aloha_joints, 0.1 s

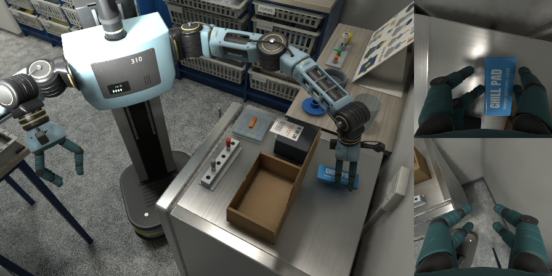R joints 69 67 -34 135 -97 97 -45, 430 -217 245, 56 15 -82, 26 -97 0, 35, tips 19 -25 131, 19 26 131, -19 26 131, -19 -26 131. L joints 99 51 -116 44 -80 71 -49, 590 540 45, 14 16 -98, 75 -66 0, 74, tips 18 68 130, 19 -23 131, -19 -3 128, -19 65 130. Torso joints 647. Base. Camera 949 -25 855, -61 20 -76, 37 93 -5
[1.723, 0.884, -2.021, 0.776, -1.405, 1.248, -0.848, 0.67, 0.018, 0.068, 0.130, 0.019, -0.023, 0.131, -0.019, -0.003, 0.128, -0.019, 0.065, 0.130, 1.201, 1.177, -0.601, 2.364, -1.693, 1.697, -0.779, 0.31, 0.019, -0.025, 0.131, 0.019, 0.026, 0.131, -0.019, 0.026, 0.131, -0.019, -0.026, 0.131, 0.647, 0.000, 0.000, 0.000]

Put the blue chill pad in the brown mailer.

[1.765, 0.911, -2.030, 0.824, -1.428, 1.270, -0.820, 0.67, 0.018, 0.067, 0.131, 0.019, -0.023, 0.131, -0.019, 0.002, 0.126, -0.019, 0.061, 0.131, 1.200, 1.178, -0.601, 2.365, -1.691, 1.697, -0.779, 0.32, 0.019, -0.026, 0.131, 0.019, 0.026, 0.131, -0.019, 0.026, 0.131, -0.019, -0.026, 0.131, 0.647, 0.000, 0.000, -0.001]
